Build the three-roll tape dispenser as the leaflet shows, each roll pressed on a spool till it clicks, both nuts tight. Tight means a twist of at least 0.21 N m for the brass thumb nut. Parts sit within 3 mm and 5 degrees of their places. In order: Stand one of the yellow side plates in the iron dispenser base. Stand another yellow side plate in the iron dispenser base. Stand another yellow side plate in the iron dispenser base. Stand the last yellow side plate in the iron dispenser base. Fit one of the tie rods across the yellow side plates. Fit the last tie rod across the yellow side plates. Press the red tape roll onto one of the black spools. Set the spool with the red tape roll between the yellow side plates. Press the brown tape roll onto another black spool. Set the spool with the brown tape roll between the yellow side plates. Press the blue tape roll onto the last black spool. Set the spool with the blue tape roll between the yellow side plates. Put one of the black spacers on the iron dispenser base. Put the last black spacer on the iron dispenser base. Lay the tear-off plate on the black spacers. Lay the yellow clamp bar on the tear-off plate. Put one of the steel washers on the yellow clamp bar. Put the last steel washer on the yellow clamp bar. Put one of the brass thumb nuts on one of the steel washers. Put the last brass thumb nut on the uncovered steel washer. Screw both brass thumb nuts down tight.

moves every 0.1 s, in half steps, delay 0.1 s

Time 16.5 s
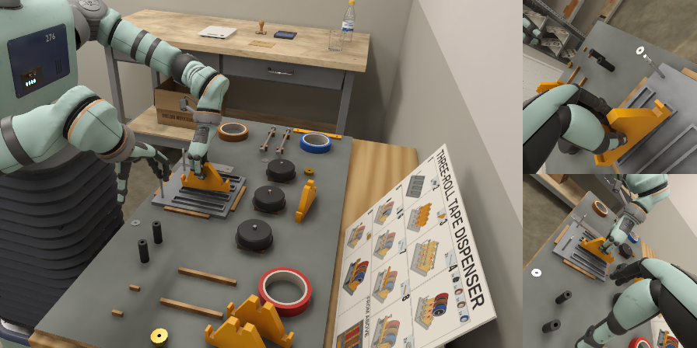C533 R453612402500600500554500584081t513490603i518589604m503590605e375584358 L473635453512598513523485596009t513474605i520452606m506452605e451601537

L499496504
hold
hold
L499500498502496501500
L501504496505494503500
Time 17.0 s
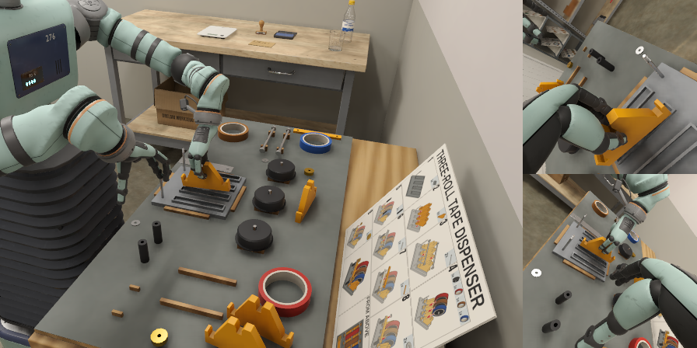C533 R453612402500600500554500584081t513490603i518589604m503590605e375584358 L473635453512598513523485596009t513474605i520452606m506452605e451601537

L501508498504496501500
L498510501
L496506499
L493500498
L491496497
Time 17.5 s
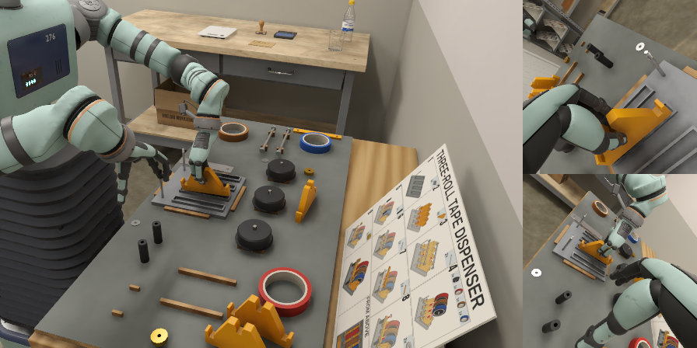C533 R453612402500600500554500584081t513490603i518589604m503590605e375584358 L473638452511598516520482596009t513474605i520452606m506452605e450601535

L488498495
L492498502495500504500
L498500509491500505500
L502502512489500505500t503487496i499507498m499505498
L502502512489500505500
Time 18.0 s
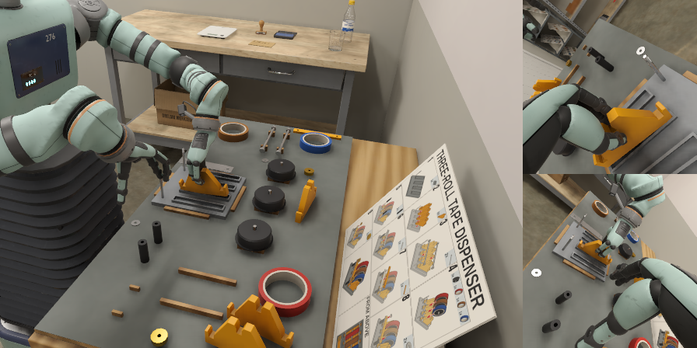C533 R453612402500600500554500584081t513490603i518589604m503590605e375584358 L472638452509599512521487597009t512474605i520452606m506451605e450602536

L503502510491500505500
L502502508492502507500
L502502506494502508500
L502504506494500508500
L502504506496500507500
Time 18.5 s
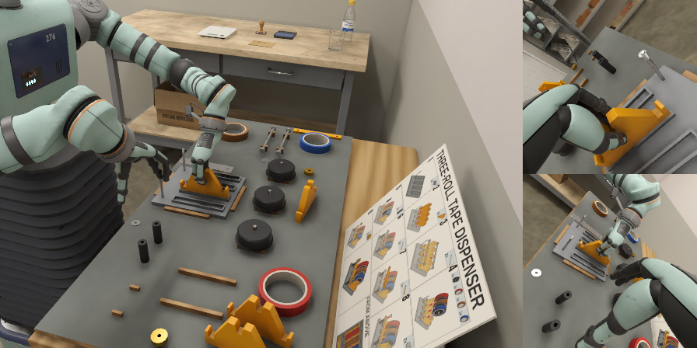C533 R453612402500600500554500584081t513490603i518589604m503590605e375584358 L473640453502600504522495597009t513473605i520452606m505451605e448605539

L502502506500500506500
hold
L499498502
hold
hold
Lt501493498i499504499m500503499
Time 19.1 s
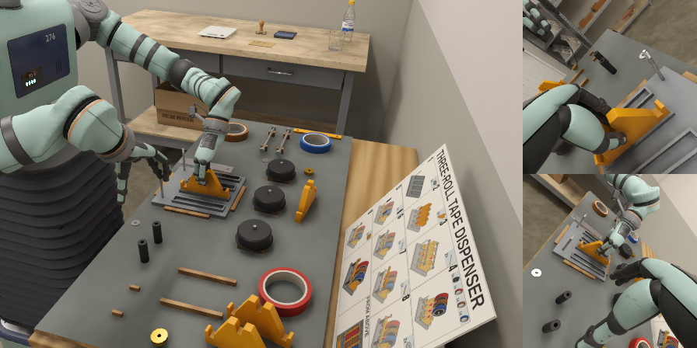C533 R453612402500600500554500584081t513490603i518589604m503590605e375584358 L474640454499600503522497597009t513474605i520452606m505451605e448605538

Lt499500500i499500500m500501500
Lt500501500i500499500m500499500
Lt500501500i500498500m500498500
Lt501502500i500497500m500497500
Lt501502500i500497500m500497500
